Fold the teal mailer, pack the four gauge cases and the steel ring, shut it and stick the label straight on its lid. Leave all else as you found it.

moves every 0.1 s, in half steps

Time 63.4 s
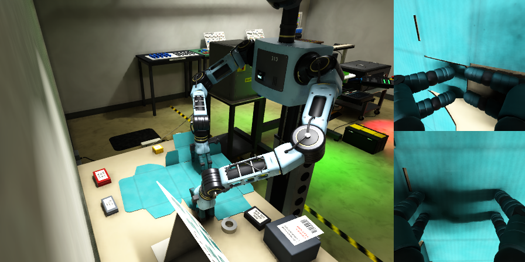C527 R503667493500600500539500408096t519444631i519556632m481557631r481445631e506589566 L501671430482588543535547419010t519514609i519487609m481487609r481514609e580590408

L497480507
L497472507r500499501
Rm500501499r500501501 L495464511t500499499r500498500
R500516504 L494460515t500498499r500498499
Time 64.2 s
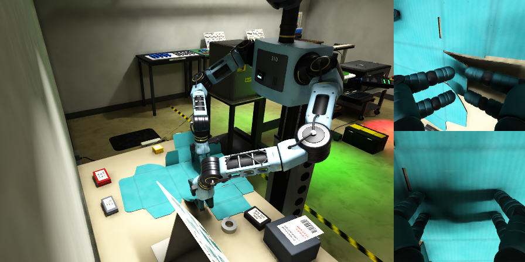C527 R503667493500600500539500408096t519444631i519556631m481558630r481444631e506589566 L500662432482588543535547419010t519514609i519487609m481487609r481514610e581586405

Rm500498501 L484464539
L483468543
Ri500502499 L481472546
L479476547
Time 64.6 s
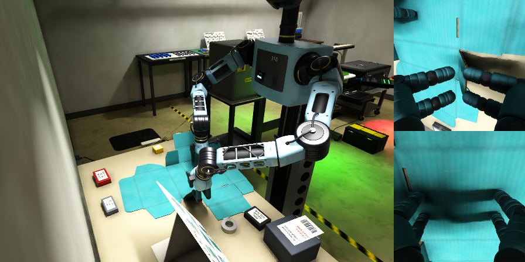C527 R503667493500600500539500408096t519444631i519556631m481557631r481444631e506589566 L498656437482588543535547419008t519511608i519487609m481487609r481512608e580585405

L478484549t500501501
Ri500502500m500498500 L477492551
L479502552498500499500t500502501r500501501
Rt500501500m500497500 L479512552496500498500t500503502r500502502
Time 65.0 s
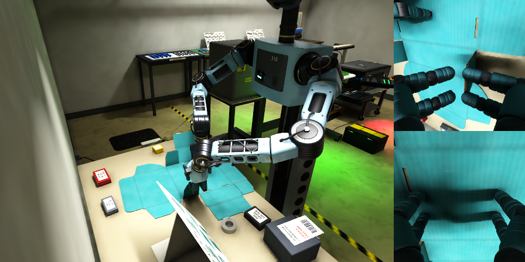C527 R503667493499600501539501408096t519444631i519556631m481557631r481444631e506589565 L494653445482588543535547419007t519511607i519487609m481487609r481510607e577585407

L477522556494500498500
Rm500497501 L476534559493500497500t500504504r500504503
Rr500500501 L476546559491502496500t500505505r500505504
Rr500499500 L477552556493500497500r500506505
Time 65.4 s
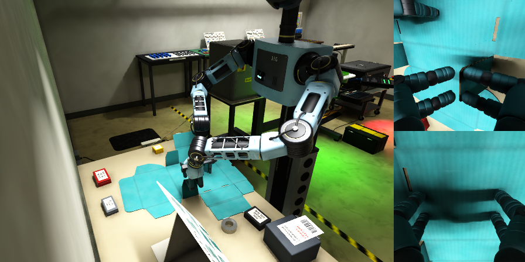C527 R503667493499600501539501408096t519445631i519556631m481556631r481445631e506589566 L491657454484590540535543417010t519513610i519487609m481487609r481512609e571587412

L480550548494500498500r500502501
L484552539t500501500r500500499
L488548530
L492542520t500500499r500499499
